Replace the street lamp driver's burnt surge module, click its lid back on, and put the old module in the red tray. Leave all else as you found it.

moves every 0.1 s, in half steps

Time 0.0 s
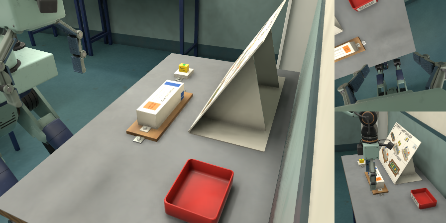C533 R444562372500600500448500414138e388465432

R500500500500500500460
R505502506500504500460
R511506512500510500460
R522512525500518500460
R531518536500528500460
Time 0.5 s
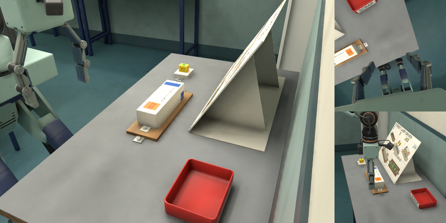C533 R448564376500600500440500420099e388465433

R539522545500534500472
R540524547500536500500
R541524545500536500500
R541522545500536500500
R542522548501536498500
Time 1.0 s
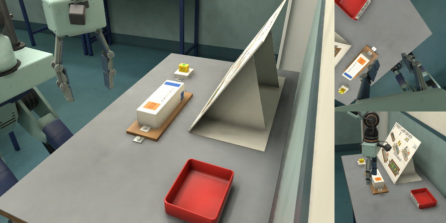C533 R459571388499600500417499445079e393466434

R542522548501536498500
R540524547501536498500
R541524545500536500500
R538522547500536500500
R540522547501536498500
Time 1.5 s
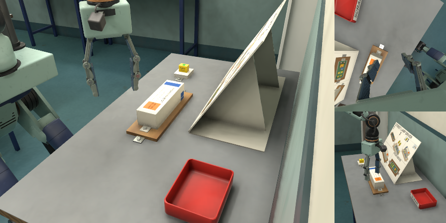C533 R469577401499600500403499476078e400467437

R541524545501536498500
R541524545500536500500
R543524546500536500500
R542522548501536498500
R540522547501536498500
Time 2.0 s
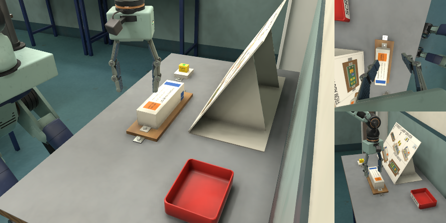C533 R481583413500600500400500510079e408471440

R541522545501536498500
R541524545501536498500
R539524545500534500500
R532518539500530500500
R525514528501522498500
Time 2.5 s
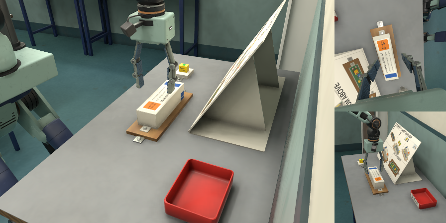C533 R491589424499600500408499540079e417475444

R512508516501512498500
R505502506
hold
hold
R501502498
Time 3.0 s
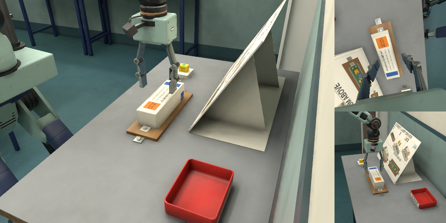C533 R492589426500600500410500543078e418476445

R507512496
R513524491
R510540493
R506548495
R503540497
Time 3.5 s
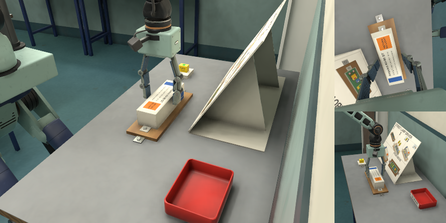C533 R494598424500600500410500543079e423480444

R501524498
hold
hold
hold
R500500500500500500463
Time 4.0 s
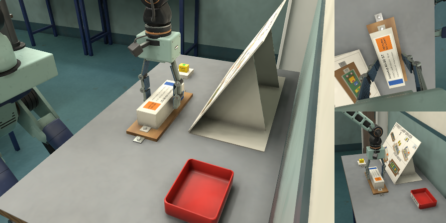C533 R494600424500600500410500543078e425481444

hold
hold
hold
hold
hold
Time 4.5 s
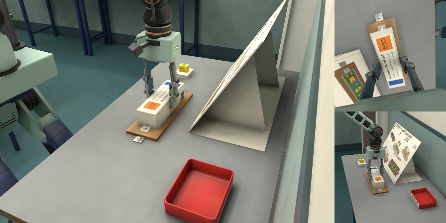C533 R494600424500600500410500543056e425481444

R500498500
R500492500
R500484500
R500464500
R498452501
R492454506
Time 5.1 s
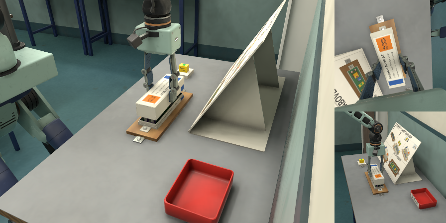C533 R494594424500600500410500543056e422479444

R482456511
R460468524
R440482535
R432494541
R434502539
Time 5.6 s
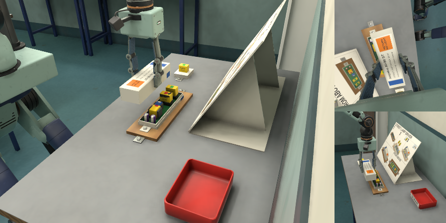C533 R482587431501600500410501543056e409471448

R444518534
R459532526
R474548517
R483558510
R493558504
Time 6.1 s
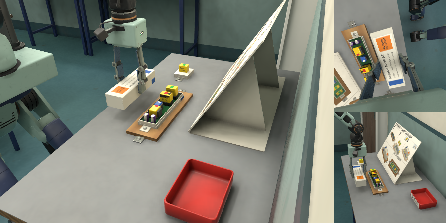C533 R472597437500600500410500543056e407469450

R498550501
R500534500
R500520500
R500508500
hold
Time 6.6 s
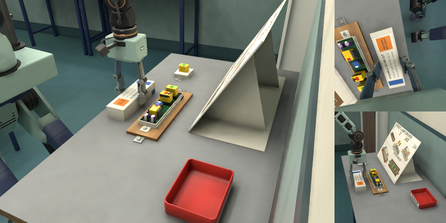C533 R471606438500600500410500543056e412472449

hold
R500500500500500500518
hold
hold
hold
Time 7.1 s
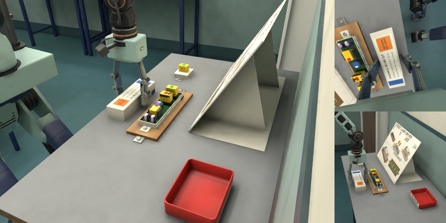C533 R471606438500600500410500543074e412472449

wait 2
R500498500
R500488500
R500476500
R500458500
R502444499
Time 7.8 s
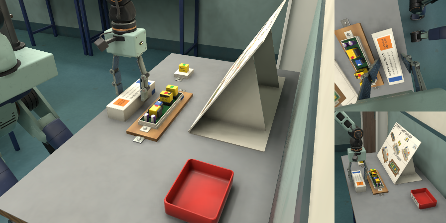C533 R471600438500600500410500543074e409470449

R512444495
R527456493
R548472487
R564486481500500500474
R578496475
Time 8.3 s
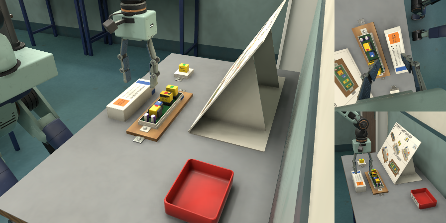C533 R481590435500600500410500543074e410471449

R584504475
R573516480
R550526485
R525532493
R507534498
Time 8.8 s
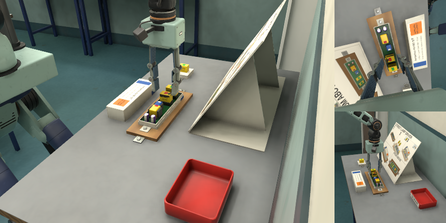C533 R497595430499600500410499543048e424480447

R500528500
R500518500
R500508500
hold
R500500500
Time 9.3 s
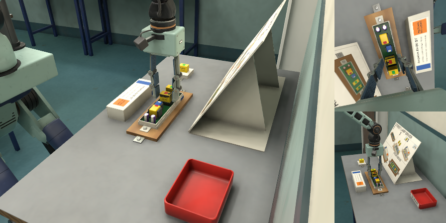C533 R497599430500600500410500543048e425481446

R500500500500498500469
hold
R500500500500500500500
hold
hold
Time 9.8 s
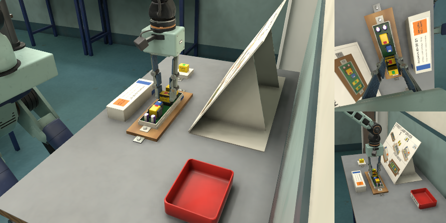C533 R497599430500600500409500542031e425481446

hold
hold
hold
R500492500
R500484500
R500468500
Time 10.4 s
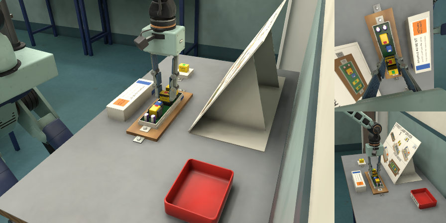C533 R497598430500600500409500542031e425481446

R499452502
R497454510499500502500
R496464522497500503500
R493474540488500505500
R489482559481500509500
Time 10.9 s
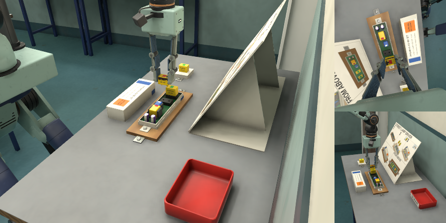C533 R496587436498600494409500542031e420477450

R485494579473500513500
R482502591469500514500
R479506600468500516500
R480508596468500516500
R483512587473500513500e525538566
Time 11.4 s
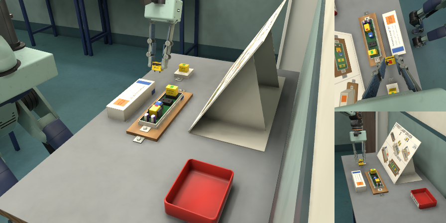C533 R491588461485593467409500542031e424482470

R485516573476500512500
R488526555480500511500
R490538541483500510500
R495550524483500508500
R497556512481500507500
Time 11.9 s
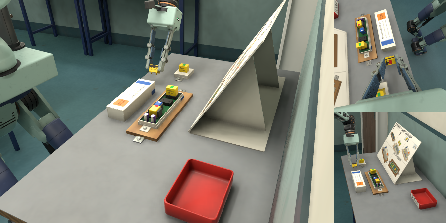C533 R488597472477583450409500542031e431495484

R498554506483500508500
R499544502488500505500
R498530499
R500518500
R500508500
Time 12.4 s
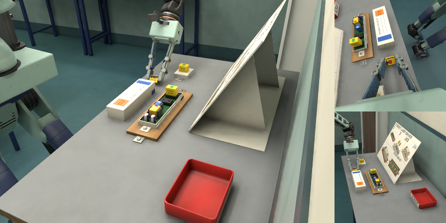C533 R488606473474579444409500543031e435505490

hold
hold
R500502500502500501514
R500498500502500501517
R500488500
R500474500
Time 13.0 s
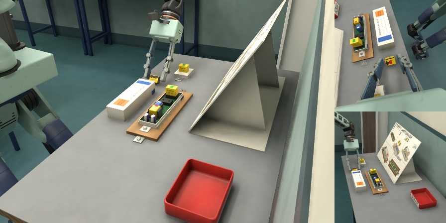C533 R488604473474579444409500543048e435504489

R502458501510500495500
R505448504519500491500
R515448506524500488500
R528462517526500489500
R543474523529500488500
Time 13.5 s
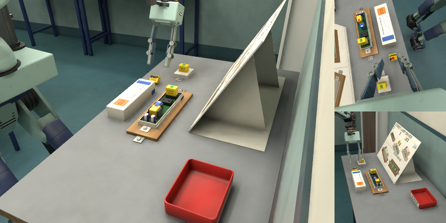C533 R493593475482590461409500542048e430492482

R552488528531500486500
R560496530534500485500
R562500531534500485500
R559504532532500484500
R556510529532500484500
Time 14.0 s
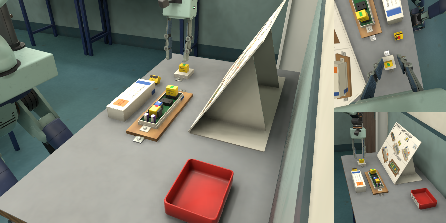C533 R508592484494599489409500542048e432491473

R538516521525500486500
R522518511517500490500
R508512507
R502504501504500499500
hold
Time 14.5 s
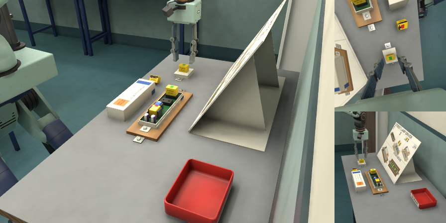C533 R512595486500600500409500542048e434491469

hold
R500510500
R498522499
R498530501
R498530501500502500500
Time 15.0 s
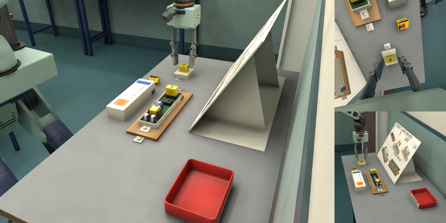C533 R512599486500600500409500542048e434492469

R500524500
R501516498
R500508500
hold
hold
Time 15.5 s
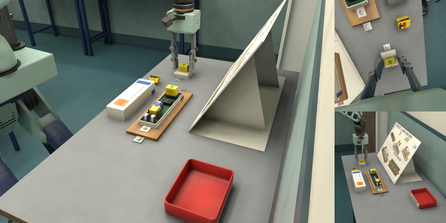C533 R512603486500600500410500543048e435494469

R500500500500500500469
hold
hold
hold
R500500500
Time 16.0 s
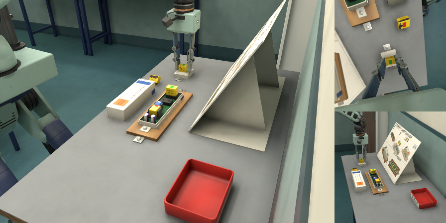C533 R512603486500600500410500543031e435494469

hold
R500498500
R500488500
R500476500
R499462498
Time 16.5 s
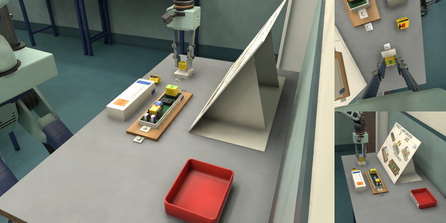C533 R512599486500600500410500543031e435493469

R498452493
R495450482
R492458469
R489468453
R485476437
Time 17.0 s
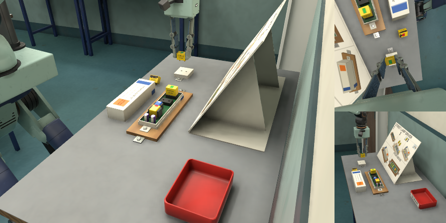C533 R510588478500600500410500543031e430487465

R479484423
R474490409
R473496398
R472500390
R471500394
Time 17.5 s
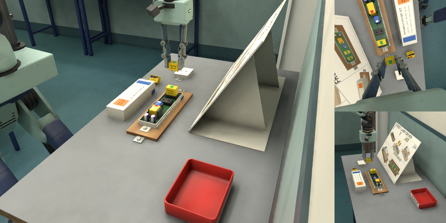C533 R503586451500600501410500543031e424480455

R471500394
R474508409
R480518425
R487530446
R492536469e508508481
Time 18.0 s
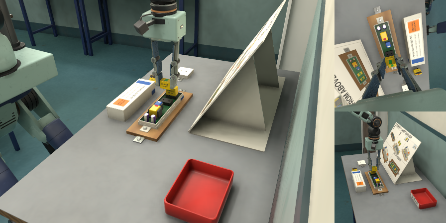C533 R497591431500600501410499543031e422479446

R496534486
R499524496498500499500
R499512502
hold
R500500500
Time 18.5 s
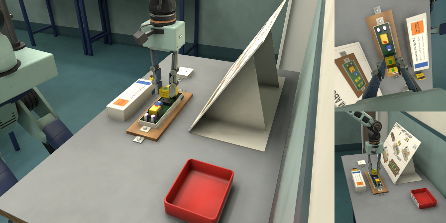C533 R497596430500600500410500543031e424480445

hold
hold
R500504500
R502510501
R502512501
R502510501
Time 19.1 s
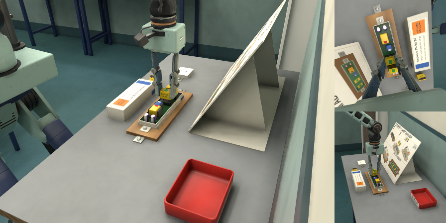C533 R497597430500600500410500543031e425481445

R500510500
R500514500
R500518500
R502522501
R502524501
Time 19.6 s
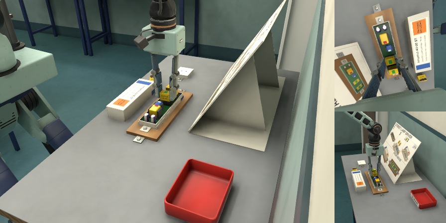C533 R497598430500600500410500543031e425481445

R502526501
hold
hold
R502508501
R502498501
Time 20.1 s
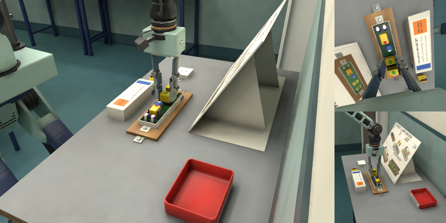C533 R497599430499600500410499543031e426482445

R502496501
hold
hold
R502498501501500498515
R502498501501500498540
R500488500500500500540
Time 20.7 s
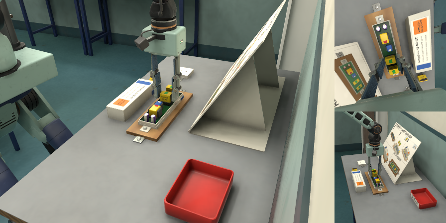C533 R497599430500600500410500543047e425481445

R498476499500500500538
R496464501
R489460503
R466468511
R441478518
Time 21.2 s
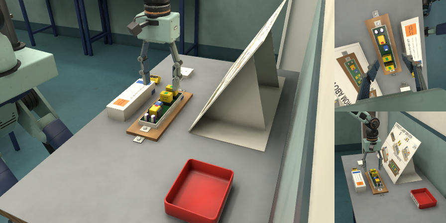C533 R492590432500600500410500543079e419477446

R420490525
R409500526
R420512525
R441522518
R466528511
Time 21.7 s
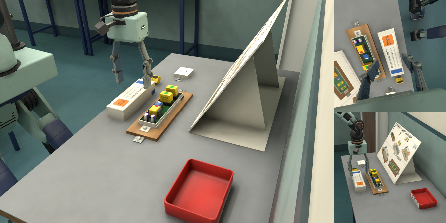C533 R472592438501600500410501543079e405468449

R486526504
R498516501
hold
hold
R501514498
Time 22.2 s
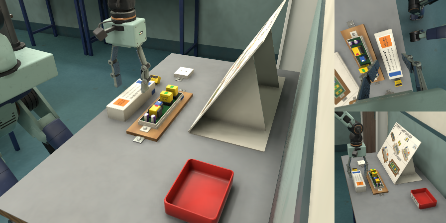C533 R472595438500600500410500543079e406469449

R499528498500498500500
R498540499
R500542500
R500536500
R500522500
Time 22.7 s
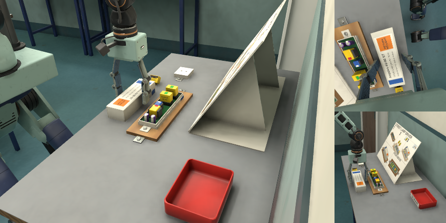C533 R472605438500600500409500542079e412472448

hold
R500502500
R500500500500500500463
hold
hold
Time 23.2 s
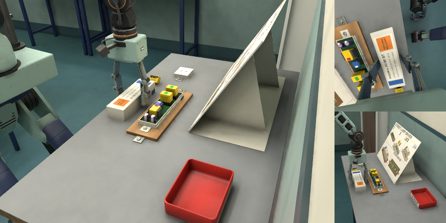C533 R472606438500600500409500542067e412472448

hold
hold
hold
R500498500
R500490500
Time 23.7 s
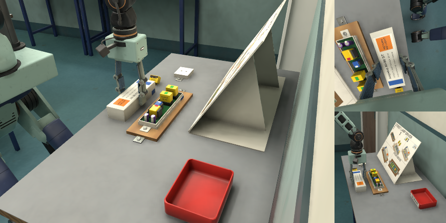C533 R471605438500600500409500542056e412472448

R500476500
R500456500
R502438499
R510436493
R522442488
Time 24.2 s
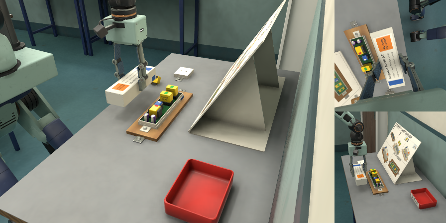C533 R473592437500600500409500542056e405468449

R533458478
R546472472
R558488465
R568498459
R566512461
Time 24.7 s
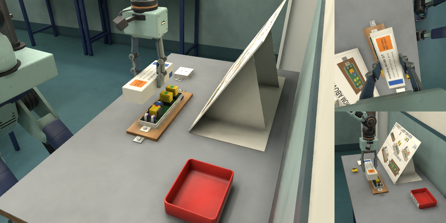C533 R488587428499600500409499542056e413473446

R555522468
R535534479
R515542490
R505536497
R502528501
